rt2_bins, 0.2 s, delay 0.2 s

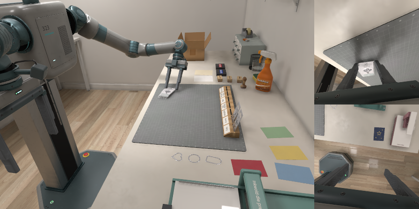R 366 -506 242, 0 0 -100, 0 -100 0, 128. L 568 329 26, -16 -57 -81, 96 -27 0, 60. Base. Camera 773 -828 564, -22 84 -49, 97 22 -7

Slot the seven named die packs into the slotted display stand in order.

0 128 128 128 128 128 128 0 128 127 128 128 129 128 161 128 128 128
